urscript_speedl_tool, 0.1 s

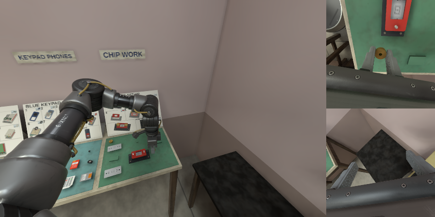R 555 316 131, 6 66 75, 96 16 -22, 110. L -58 532 461, 0 100 1, -10 -1 99, 24. Base. Camera 608, 0 50 87, 100 0 0

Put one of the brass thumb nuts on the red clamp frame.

speedl(in_tool([0.000, 0.000, 0.000, 0.00, 0.00, 0.00]), a=5) # right
rq_move(0) # right
speedl(in_tool([0.089, 0.076, 0.003, 0.04, 0.04, -1.90]), a=5) # left
rq_move(210) # left
set_base([0.000, 0.000, 0.00])
